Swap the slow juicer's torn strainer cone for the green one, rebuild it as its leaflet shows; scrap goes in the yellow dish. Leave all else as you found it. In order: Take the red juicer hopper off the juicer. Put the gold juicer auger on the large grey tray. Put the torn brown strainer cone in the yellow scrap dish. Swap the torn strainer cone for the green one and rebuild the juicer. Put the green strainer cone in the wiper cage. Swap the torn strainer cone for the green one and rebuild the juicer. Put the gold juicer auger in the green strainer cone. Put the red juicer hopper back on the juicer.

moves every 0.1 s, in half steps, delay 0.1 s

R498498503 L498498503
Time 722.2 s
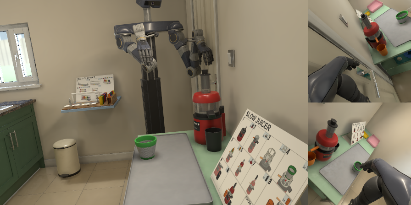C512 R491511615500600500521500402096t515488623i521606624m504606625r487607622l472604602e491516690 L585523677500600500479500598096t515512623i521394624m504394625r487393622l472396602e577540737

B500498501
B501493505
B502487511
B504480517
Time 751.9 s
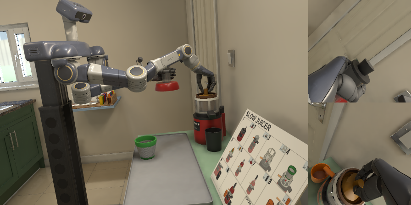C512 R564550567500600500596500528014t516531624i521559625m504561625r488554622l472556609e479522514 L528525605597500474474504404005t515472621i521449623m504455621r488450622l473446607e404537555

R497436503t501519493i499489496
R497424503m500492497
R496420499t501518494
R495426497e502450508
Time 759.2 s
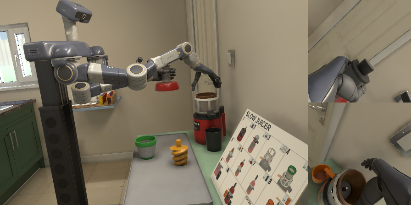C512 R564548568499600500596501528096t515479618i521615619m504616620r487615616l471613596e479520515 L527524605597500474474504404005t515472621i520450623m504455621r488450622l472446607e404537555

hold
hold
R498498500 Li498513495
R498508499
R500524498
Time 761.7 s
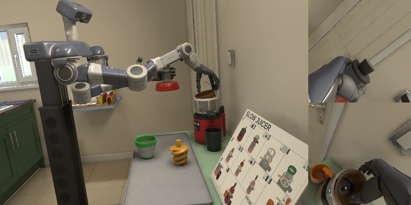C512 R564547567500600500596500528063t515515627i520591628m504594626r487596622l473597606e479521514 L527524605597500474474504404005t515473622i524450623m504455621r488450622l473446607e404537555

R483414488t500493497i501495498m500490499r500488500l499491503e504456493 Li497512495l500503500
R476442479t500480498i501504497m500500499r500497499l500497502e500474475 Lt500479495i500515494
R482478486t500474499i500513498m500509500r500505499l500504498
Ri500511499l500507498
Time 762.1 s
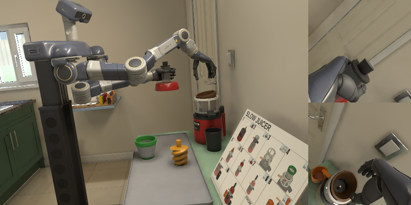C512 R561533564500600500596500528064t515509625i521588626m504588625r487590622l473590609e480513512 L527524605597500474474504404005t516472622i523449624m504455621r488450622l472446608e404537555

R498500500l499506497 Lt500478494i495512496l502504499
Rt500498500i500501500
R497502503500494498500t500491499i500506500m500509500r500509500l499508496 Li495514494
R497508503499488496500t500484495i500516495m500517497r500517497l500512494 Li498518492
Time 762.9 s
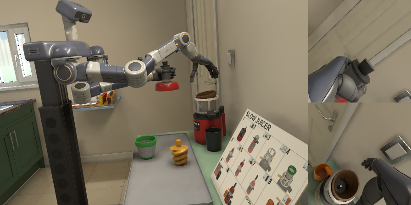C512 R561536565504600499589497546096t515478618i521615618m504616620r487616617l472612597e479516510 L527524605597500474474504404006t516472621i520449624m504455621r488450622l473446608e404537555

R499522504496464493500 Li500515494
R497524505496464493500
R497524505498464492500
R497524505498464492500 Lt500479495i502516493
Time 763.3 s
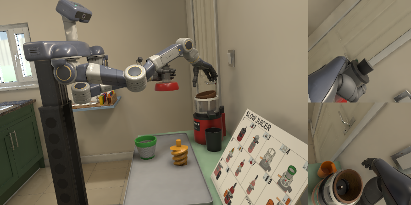C512 R561542566510599498572494569096t515478617i521616618m504616620r487617616l472612597e478521509 L527524605597500474474504404006t515472621i517448624m504455621r488450622l472447607e404537555

R499524504496464493500
R498524507496464493500 Li500514494
R498528507497468495500 Lt499477494i495509497l501503499
R501532504497474495500
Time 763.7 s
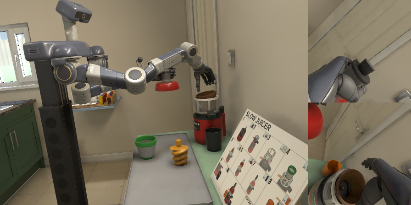C512 R562548567516599499550492586096t515478617i521616618m504616620r487617616l472612597e478524510 L527524605597500474474504404006t516473622i525450623m504455621r488450622l475446608e404537555

R502534501499484496500 Lt500477494i496512496
R502534501 Li498515493
R500524502500498500500
R498508500
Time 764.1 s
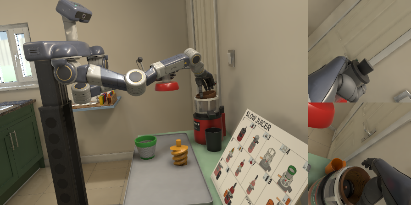C512 R563556567518598500541492591096t515478617i521616618m504616620r487617616l472612597e478526512 L527524605597500474474504404005t515472621i519449624m504455621r488450622l473447607e404537555

hold
hold
Rt500501500i500497501m500498501r500497502l499498501
R498498500t500509505i500489506m500490505r500488506l500486509
Rt500512506i500488506m500488505r500486505
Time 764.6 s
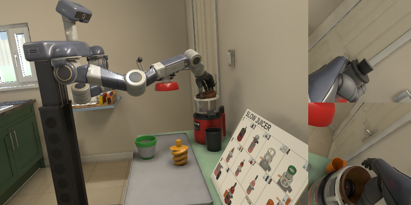C512 R563556567518598500541492591096t515478618i521614619m504615620r488616617l472609599e478526512 L527524605597500474474504404004t515471621i518450623m504455621r488450622l472447607e404537555

Ri500489505m500488504r500487503
Rt500510503i500490502m500490501l500497501 Lt499479494i502514495l501502499
Rt500501500i500502499m500498500r500498500l500502499
Rt500514504i500498501m500496501
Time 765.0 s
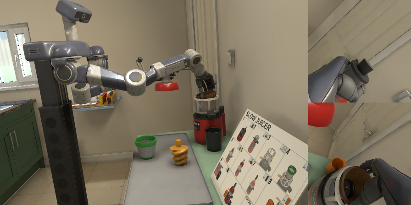C512 R563556567518598500541492591096t515486622i521603624m504603625r488601621l472597606e478526512 L527524605597500474474504404005t515471621i517449623m504455621r488450622l472448607e404537555

Rt500528505i499491503m500493502
Rt500535504i499485503m500489501 Lt500479495i503517493
Rt500532503i499484503m500488501r500499500
Rt500531503m500487501r500493501
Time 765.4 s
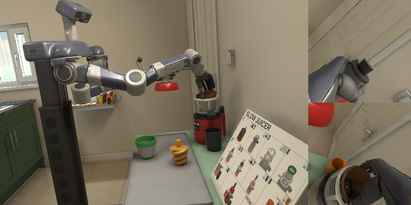C512 R563556567518598500541493591096t515489623i521605624m504605625r487602621l472600604e478526512 L527524605597500474474504404005t514472621i517448624m504455621r488450622l472448607e404537555

hold
Rr500496501
Rr501498501
R499494502501504504500 Lt499478494i502516494l500501500
R499486502500508508500t499532504m501488501r501495501
R499476502501512512500
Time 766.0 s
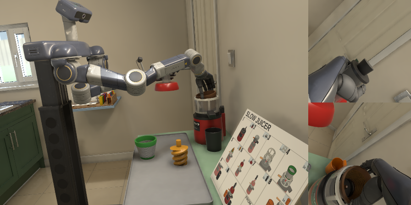C512 R563556567517599500542493590096t515489623i521605624m504605625r487601622l472600604e478525513 L527524605597500474474504404006t514472622i517448624m504455621r488450622l471448607e404537555

R500468502502514516500 Li503518492l501502500
R498464500501518514500
R498462500500520508500
R498458500501526504500 Li501514494l501504499
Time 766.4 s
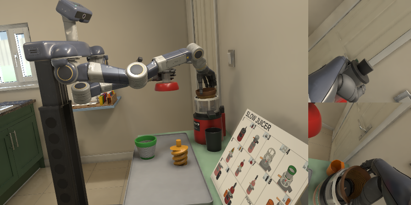C512 R563550567506600500552497585096t515489623i521604624m504605625r487600622l472600604e479518516 L527524605597500474474504404005t514472621i519449623m504455621r488450622l470447608e404537555

R500450502501532504500e503472495
R500446500501534504500
R498446500501534504500
R488450495501534504500
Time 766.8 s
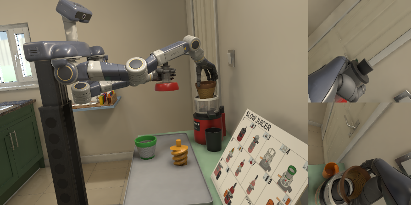C512 R564540567502600499570499571096t515489623i521604624m504605625r487600622l472600604e480513515 L527524605597500474474504404005t514472622i519450623m504455621r488450622l470448607e404537555

R478456487500534502500
R463468468500532500500
R446480453500530502500t498531504i499484504r501496501
R433488444500528502500 Lt499478494i501513495l503504499
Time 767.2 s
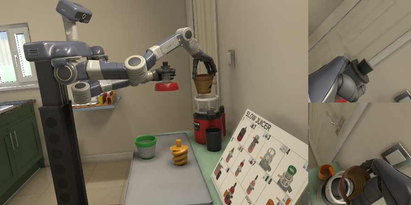C512 R559531564501600500586500551096t515489623i521604624m504605625r487600622l472600604e479512509 L527524605597500474474504404005t514472622i519450623m504455621r488450622l470448607e404538555

R430490441500528500500
R440492449498524500500e480518443
R454494464499516502500e487504462
R473496482500508502500
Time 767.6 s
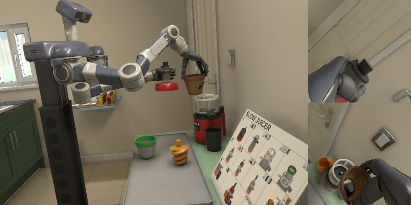C512 R546528551501600500595499532096t514488623i521604624m504604625r488600622l472600604e475518494 L527524605597500474474504404005t514472622i518449623m504455621r488450622l471448607e404538555

hold
R498498500499500502500
R499498502
hold
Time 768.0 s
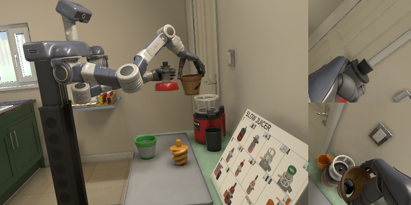C512 R543528549500600500596500528096t514488623i521604624m504604625r488600622l472600604e474519491 L527524605597500474474504404005t514472622i518449623m504455621r488450622l470448607e404537555

Rt500532504r500497500 B500497500
B501491501
B502482501
B502473501
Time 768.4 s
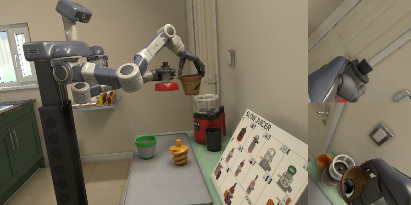C512 R543528548500600499596501529096t514488623i521605624m504604625r487600622l472600604e474518490 L527524604597500474474504403005t514472622i518449623m504455621r488450622l470448607e404537554

Rt501531503r500496501 B503465502
B504458503
B504452503
B504447503
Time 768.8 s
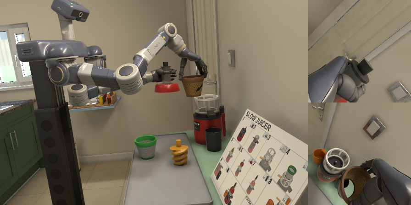C512 R543528534500600499596501529096t515488623i521605624m504604625r487600622l472600604e475518476 L527524590597500475475504403005t514472622i518449623m504455621r488450622l470448607e404537539

B505442503
B505438504
B506436504
Lt498478494 B506435504
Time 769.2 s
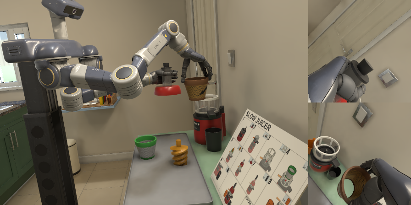C512 R543528510499600499595501530096t515489623i521605624m504604625r487600622l472600604e476518451 L527524566597500476476504403005t514472622i518449623m504455621r488450622l470448607e404538514

B506435504
B505437504
B505439503
B505442503
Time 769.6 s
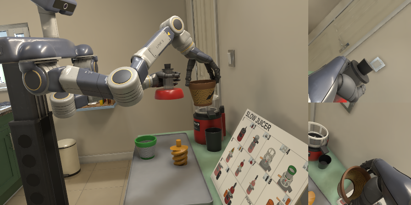C512 R544528482499600500595501531096t515489623i521605624m504604625r487600622l472600604e477518423 L527524538597500477477504403005t514472621i518449623m504455621r488450622l470448607e405537485

Rt499531504m501488501r501496500 B505447503
B504453503
B503459503
B503466502
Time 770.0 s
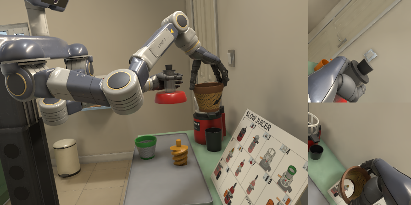C512 R545528460499600500595501532096t515488623i521604624m504604625r487600622l472600604e479518400 L527524515597500478478504403005t514472621i518449623m504455621r488450622l470448607e406537461

B502474501
B501482501
B501490501
hold
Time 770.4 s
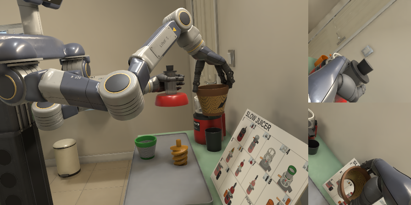C512 R545528448499600500595501533096t515488623i521604624m504604625r487600622l472600604e479518389 L527524504598500478478504402005t514472621i518449623m504455621r488450622l470448607e406538449

hold
hold
hold
hold
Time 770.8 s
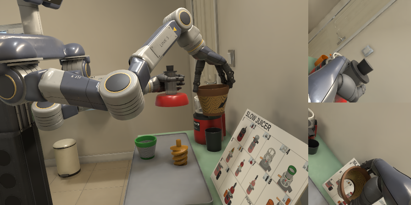C512 R545528449500600499594501533096t515488623i521604624m504604625r487600622l472600604e480518388 L527525504598500478478504402005t514472621i518449623m504455621r488450622l470448607e407538448

hold
hold
hold
hold
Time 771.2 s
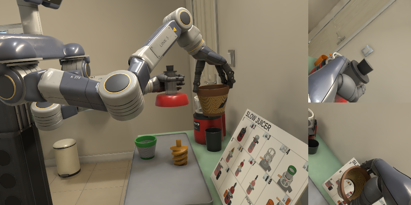C512 R545528448500600500594501533096t515488623i521604624m504604625r487600622l472600604e479518388 L527524503598500478478504402005t514472621i518449623m504455621r488450622l470448607e406537448

R498504480500504500500
R499512455500508500500
R500520429500514500500 Lt497478494l504504499
R501526410500518500500
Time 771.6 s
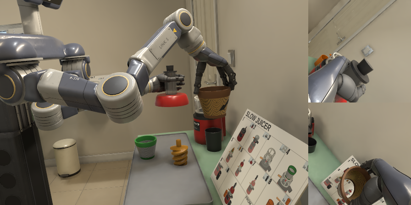C512 R546530443499600500595501530096t515488623i521604624m504604625r487600622l472600604e478520385 L527524504598500478478504402005t514472621i518449623m504455621r488450622l470448607e406537448

R501530402500520500500e467526447
R501530402500520500500e466524450
R501530402500520500500e465524454
R501530402498520500500
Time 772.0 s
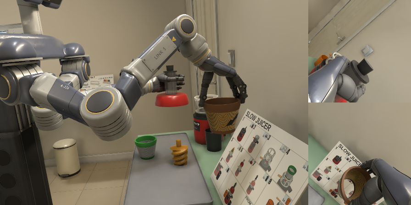C512 R547536422499600500599501516096t515488623i521604624m504604625r487600622l472600604e471526374 L527524503598500478478504402005t513472621i518449623m504455621r488450622l471448608e406538448

R501530402498520500500
R501528402500520500500
R501528402500520500500
R502530404498520498500e468514472
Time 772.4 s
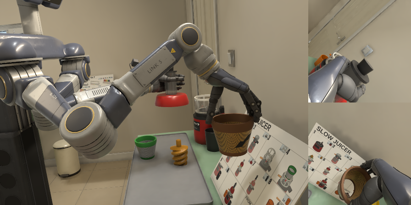C512 R547544400499600500600501500096t515488623i521604624m504604625r487600622l472600604e463532366 L527524503598500478478504402005t513472621i518449623m504455621r488450622l471448608e406537448

R504530404498520498500e468510474
R501530402500520500500t498531503r501497501e473508479
R502534404500520500500
R502540406498520500500
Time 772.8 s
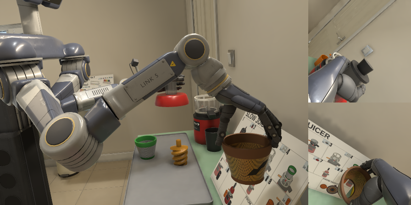C512 R548551378499600500599501485096t515488623i521604624m504604625r487600622l472600604e456535360 L527524503598500478478504402005t513472621i518449623m504455621r488450622l471448608e406537448

R501544410498520500500
R502550414500520498500
R502558418500520498500t500530504i498484503r500495501
R501564420500520498500e487512496
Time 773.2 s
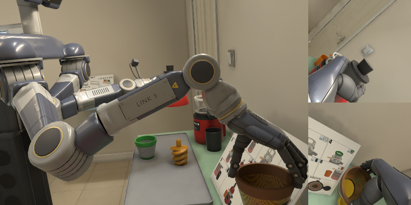C512 R549561357499600500595501470096t514488623i521605624m504604625r488600622l472600604e452538358 L527524503598500478478504402005t513472621i518449623m504455621r488450622l471448608e407538448

R499566423498518498500
R500568427498518500500
R500576437500518500500t501532504m501489500r501497500
R500580449500514498500
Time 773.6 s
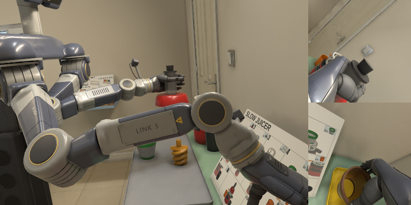C512 R550577339499600500590501456096t514488623i521603624m504604625r487599622l472600604e450541358 L527524503598500478478504402005t513472621i518449623m504455621r488450622l471448608e407538448

R501574471498508498500
R499564494
R499544504
R499526504
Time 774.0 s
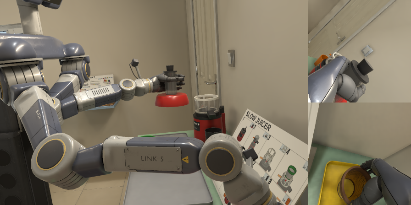C512 R550594331499600500587501450096t514488623i521604624m504604625r487600622l472600604e451545361 L527524503598500478478504402005t513472621i518449623m504455621r488450622l471448608e407538448

R498510502
R498500502 Lt499478494i501513495l503503499
hold
hold
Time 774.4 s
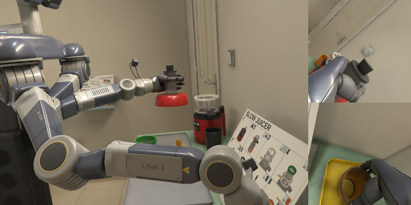C512 R550598332499600500587500450096t514488623i521604624m504604625r487600622l472600604e451546362 L527524503598500478478504402005t513472621i518449623m504455621r488450622l471448608e407538448

hold
Rt501524504i499489503m501492501
R496496503t500508502i500496501m500497500r500499500
Rt500499500i500501500m500501500r500501500l500501500
R498496502t499498500i500501500m500502500r500502500l500502499
Rt500498499i500502499m500503499r500503500l500503498
R496492503t500498499i500503499m500504499r500505500l500504498
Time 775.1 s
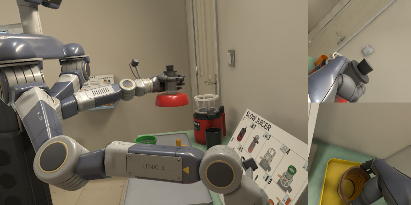C512 R550597332499600500587500450096t515484622i521607624m504606625r487601622l472601604e451546362 L527524503598500478478504402005t513472621i518449623m504455621r488450622l471448608e407538448

R492474502t500492495i500510494m500511494r500513495l500509494
R484456503t498490494i500515491m500510494l500509494e488490482
R467444510500496500500t497494496i500511493r500510495
R445444521500490500500t500499499i500507495r500505497l500504497
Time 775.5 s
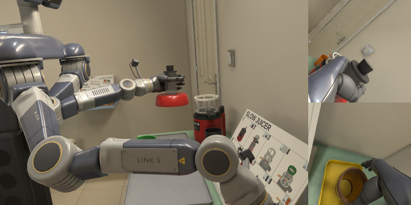C512 R548591332500600500587500451096t514476617i521615620m504616619r487614617l473608600e449545360 L528524503598500478478504402005t513472621i518449623m504455621r488450622l471448608e407538448

R423462533500482500500t501500500i500504497l500504497
R409484544502476502500t502501500i500503497l499504497
R404496553502476502500l499504497
R408498561500476502500i501503497l499504497e422544509
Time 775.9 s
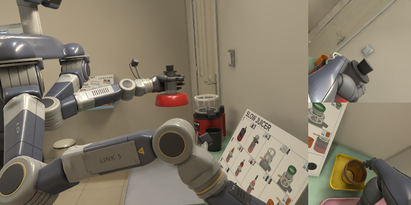C512 R531584339500600500593500463096t514476617i521616619m504617618r487617615l473611597e434552357 L527524503598500478478504402005t513472621i518449623m504455621r488450622l471448608e407538448

R418498573500478502500i501503497e432538515
R429498583502478502500i501504497e443536523
R438500589502480502500i500504497
R445500594500482502500i500504497
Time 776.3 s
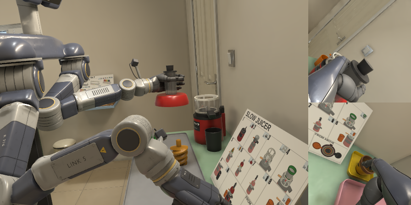C512 R515584356501600500598499479096t515477617i521616620m504617618r487618615l472615595e418562361 L527524503598500478478504402005t513472621i518449623m504455621r488450622l471448608e407538448

R450500599500484502500
R454500601500486502500e478528535
R455500603500486502500e480524534
R455500603500484502500e483524538
